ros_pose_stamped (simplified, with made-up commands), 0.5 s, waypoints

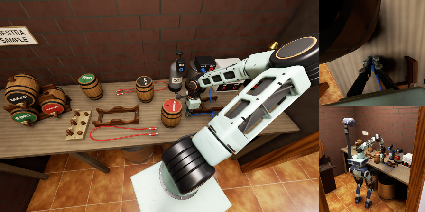R 325 -270 20, 0 0 -100, 96 -29 0, 7. Base. Head -26 52. Camera -12 102 701, 56 -27 -78, -44 -90 0
pose: {position: {x: 0.3250, y: -0.2704, z: 0.0196}, orientation: {x: -0.804, y: -0.595, z: 0.001, w: 0.002}}
gripper: {position: 0.0065}
base: {forward: 0.0000, left: 0.0000, turn_left: 0.000}
head: {pan: -0.450, tilt: 0.900}

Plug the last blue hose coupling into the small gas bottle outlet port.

pose: {position: {x: 0.3031, y: -0.2630, z: 0.0207}, orientation: {x: -0.793, y: -0.609, z: 0.006, w: 0.002}}
gripper: {position: 0.0016}
base: {forward: 0.0002, left: 0.0000, turn_left: 0.000}
head: {pan: -0.448, tilt: 0.899}
